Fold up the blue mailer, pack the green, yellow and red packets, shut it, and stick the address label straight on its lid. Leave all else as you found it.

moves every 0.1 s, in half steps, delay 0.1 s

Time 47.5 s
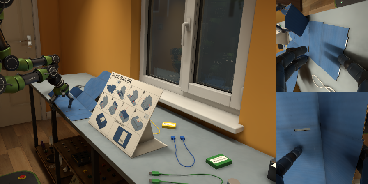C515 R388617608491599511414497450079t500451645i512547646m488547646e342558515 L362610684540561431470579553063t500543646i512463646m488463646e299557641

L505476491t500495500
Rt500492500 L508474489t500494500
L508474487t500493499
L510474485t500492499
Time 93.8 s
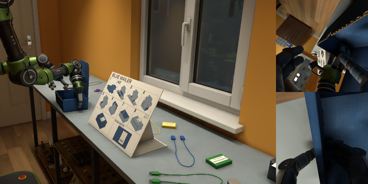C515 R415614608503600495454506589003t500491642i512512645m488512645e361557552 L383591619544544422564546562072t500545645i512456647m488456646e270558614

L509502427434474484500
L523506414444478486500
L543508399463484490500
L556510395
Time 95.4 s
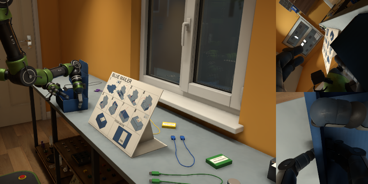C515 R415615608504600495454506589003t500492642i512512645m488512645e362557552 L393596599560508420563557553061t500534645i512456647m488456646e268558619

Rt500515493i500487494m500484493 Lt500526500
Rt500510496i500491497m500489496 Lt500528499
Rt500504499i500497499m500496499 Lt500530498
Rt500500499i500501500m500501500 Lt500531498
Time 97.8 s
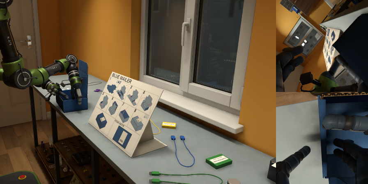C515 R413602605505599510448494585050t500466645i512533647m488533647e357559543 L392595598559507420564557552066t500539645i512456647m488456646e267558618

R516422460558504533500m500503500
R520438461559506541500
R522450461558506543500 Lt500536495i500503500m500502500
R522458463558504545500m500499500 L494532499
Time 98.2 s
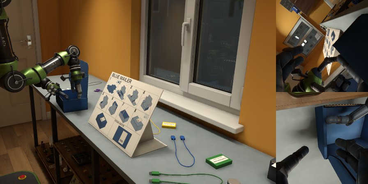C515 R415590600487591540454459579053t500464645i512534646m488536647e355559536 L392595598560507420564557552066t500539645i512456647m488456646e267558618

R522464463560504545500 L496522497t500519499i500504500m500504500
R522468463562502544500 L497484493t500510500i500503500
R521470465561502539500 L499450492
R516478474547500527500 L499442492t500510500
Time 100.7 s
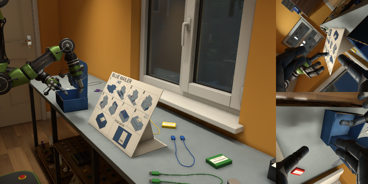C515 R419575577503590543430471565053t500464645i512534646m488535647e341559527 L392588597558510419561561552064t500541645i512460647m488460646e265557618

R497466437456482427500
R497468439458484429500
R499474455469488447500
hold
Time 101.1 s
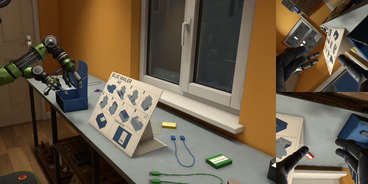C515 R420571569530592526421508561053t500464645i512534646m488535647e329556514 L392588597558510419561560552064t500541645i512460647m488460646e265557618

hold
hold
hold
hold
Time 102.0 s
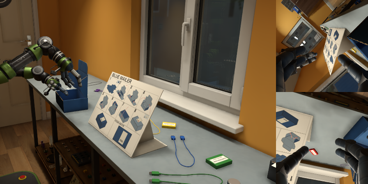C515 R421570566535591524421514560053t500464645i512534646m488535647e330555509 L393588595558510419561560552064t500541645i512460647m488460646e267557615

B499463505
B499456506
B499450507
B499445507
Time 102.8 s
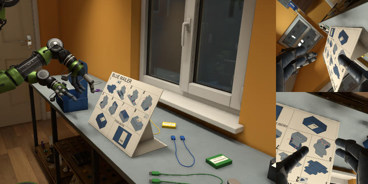C515 R444570536534591525419514557053t500464645i512534646m488535647e356555474 L415588564561510422559561554064t500541645i512460647m488460646e289557578

B499427510
B499427509
B498428509
B498430509
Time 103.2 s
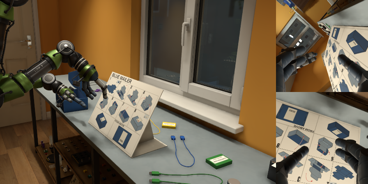C515 R462570515533591526417514555053t500464645i512534646m488535647e376555450 L432588542563511423557560556064t500541645i512460647m488460646e306557552

B498433509
B499436509
B499441508
B499446507
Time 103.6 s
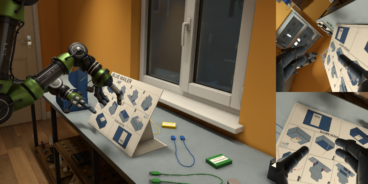C515 R480570494532591527416514552053t500464645i512534646m488535647e393555430 L449588520566511425555560557064t500541645i512460647m488460646e321557530

B499453506
B499459505
B499467504
B499475503
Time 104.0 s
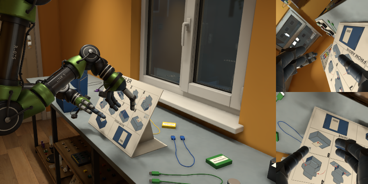C515 R490570483532591528415514551053t500464645i512534646m488535647e405555417 L459588509567511426555560558064t500541645i512460647m488460646e331557516

B500483502
B500491501
hold
hold
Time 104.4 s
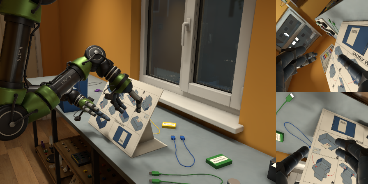C515 R494570479531591528415514551053t500464645i512534646m488535647e408555413 L463588505567511427554560558064t500541645i512460647m488460646e334557512

hold
hold
hold
R540510482499504502500t500498500i500502500m500502500
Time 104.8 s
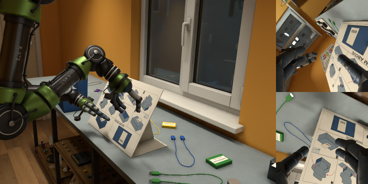C515 R494570480532591528415514551053t500464645i512534646m488535647e408555414 L462588505567510426554560558064t500541645i512460647m488460646e334557512

R577522467499508504500t500490500i500510500m500510500
R611532455498512506500t500482500i500518500m500518500
R625536451498516508500
R632538455497522512500
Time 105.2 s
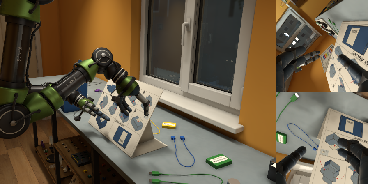C515 R505574475530592526417512554076t500453646i512546647m488546647e411557423 L462588505567511427554560558064t500541645i512460647m488460646e334557512

R635538460496532515500
R636540470495542519500i500502500
R638542481494548523500
R637542489492546523500
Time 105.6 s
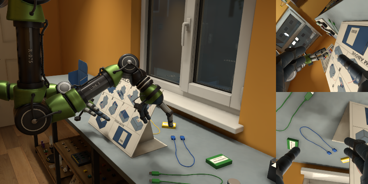C515 R528581469525595519428505569089t500446645i512552647m488552647e429560436 L462588505567511427554560558064t500541645i512460647m488460646e334557512

R638540494493540519500
R638540495494530515500
R638538495497522510500
R637538497498516508500
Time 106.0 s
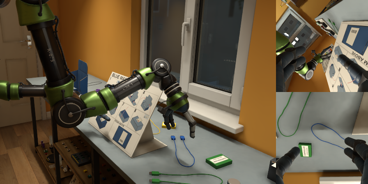C515 R547587468519598512441501581089t500446645i512553647m488552647e452556445 L463588505567511427554561558064t500541645i512460647m488460646e334557512

R638538495498514506500
R637540497499512504500
R629538497499512504500
R594528498
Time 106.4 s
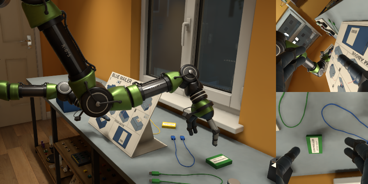C515 R569594468515598510447500585089t500446645i512553647m488552647e472547450 L462588505567511427554560558064t500541645i512460647m488460646e333557512

R552514497
R519504499
hold
hold
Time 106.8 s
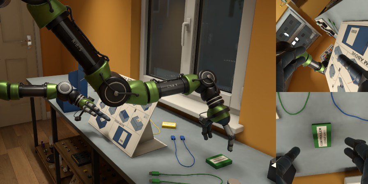C515 R579597468515599509450499587089t500446645i512553647m488552647e479543452 L463588505567511427554560558064t500541645i512460647m488460646e333557512

hold
hold
hold
R498496501
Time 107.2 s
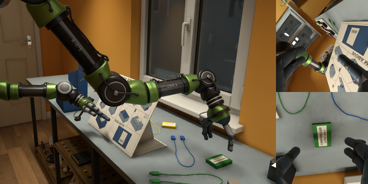C515 R579597468515598509450500587089t500446645i512553647m488552647e479543452 L463588505567511426554560558064t500541645i512460647m488460646e333557512

R498496501
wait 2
R503532503500502500500t500504500i500496500m500496500
R509568506500504500500t500503500i500498500m500498500
R512598509t500509500i500494500m500494500
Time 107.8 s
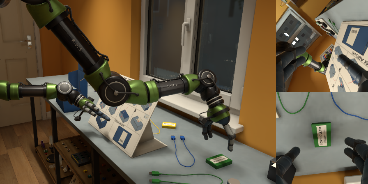C515 R579599468515598509450500587086t500448645i512551647m488551647e480542452 L462588505567511426554560558064t500541645i512460647m488460646e333557512

R514604510500504500500t500505500i500495500
R511588507i500495500m500495500
R507564504t500504500i500496500m500496500
R503536503t500501500i500499500m500499500
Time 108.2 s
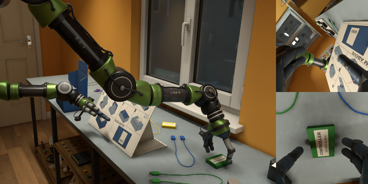C515 R582614470514599509452499588076t500454645i512546647m488546647e485537454 L463588505567511427554561558064t500541645i512460647m488460646e333557512

Rt500499500
Rt500498500
Rt500501500i500499500
Rt500506500i500496500m500496500
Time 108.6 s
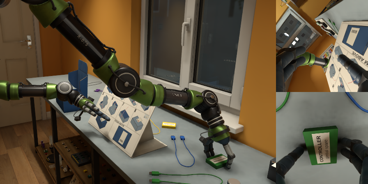C515 R582617470515599509452499588074t500454645i512545646m488545647e487536455 L462588505567511426554560558064t500541645i512460647m488460646e333557512

Rt500512499i500492500m500492500
Rt500516498i500487499m500487499
hold
Rt500495501i500498501m500501500
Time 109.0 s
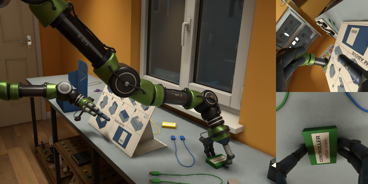C515 R582617470515598509452499588055t500466644i512539646m488538646e487536455 L462588505567511427554560558064t500541645i512460647m488460646e333557512

Rt500491501i500502501m500503500
Rt500491501
R496500499t500496500i500502501
Rt500499500i500503501
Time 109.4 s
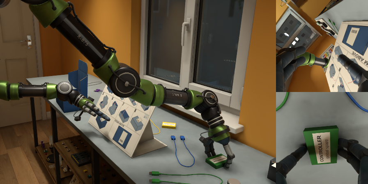C515 R582617470515598509452499588064t500458645i512538646m488540646e487536455 L462588505567511426554560558064t500541645i512460647m488460646e333557512

Rt500504500i500499501m500498500
Ri500497500m500497500
Rt500509499i500493499m500493499
Rt500515497i500488498m500488498
Rt500512498i500488499m500490499
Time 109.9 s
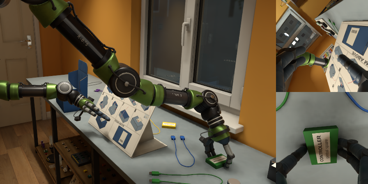C515 R582617470515598509452499588054t500464645i512536646m488536646e487536455 L462588505567511427554560558064t500541645i512460647m488460646e333557512

Rt500513498i500487499m500488499
hold
Ri500487498
Rt500514497i500485498m500487498
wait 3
R499496498 L498494499
R499484498e501482502 L498482499e502484501
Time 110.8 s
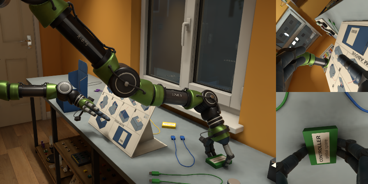C515 R582617470515598509452499588052t500465645i512535646m488535646e487536455 L462588505567511426554560558064t500541645i512460647m488460646e333557512

R499466498e499464502 L498464499e502466501
R498444499e499450502 L498446499e502450501
R496428499e496446501 L496432499e500444500
R496428501e496444501 L496432499e500442500
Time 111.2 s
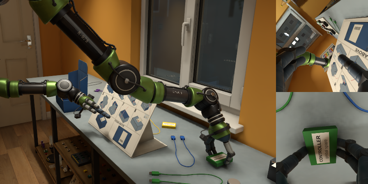C515 R582611470515599509452500588052t500465645i512534647m488534646e486531455 L463581505567511427554560558064t500541645i512460647m488460646e333551512

R496432501e499442502 L496436499e502442501
R498438501e501440502 L498440499e502442501
R498442499e503438503 L498444499e504442501
R498454499e507434504 L498454499e504444501
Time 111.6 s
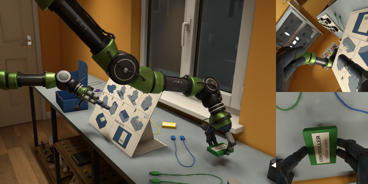C515 R582602470515599509452500588052t500465645i512534647m488534646e486522455 L462572505567511426554560558064t500541645i512460647m488460646e333542512

R498470499
hold
hold
hold
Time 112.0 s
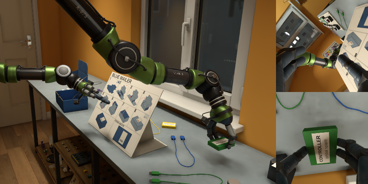C515 R582598470515599509452500588052t500465645i512534647m488534646e487516455 L462568505567511426554561558064t500541645i512460647m488460646e333537512

R494494500
R470482502499494496500 L498498501
R441466503500486492500
R414452504501480490500
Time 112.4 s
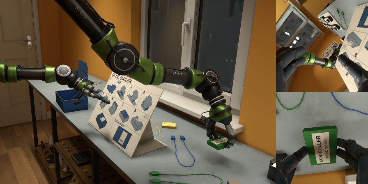C515 R578595470517598509449501586052t500465645i512534647m488534646e481521454 L463568505567511426554561558064t500541645i512460647m488460646e333537512

R393440505503476488500
R380434507504472486500
R372430507504470485500
R369430509504470485500
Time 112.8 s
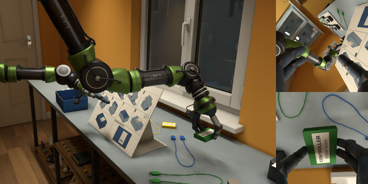C515 R560585471522596514437504578052t500465645i512534647m488534646e459534447 L462568505567510426554560558064t500541645i512460647m488460646e333537512

R370428507504468485500
R372426507504466485500
R374422506505462483500
R376420506505460481500
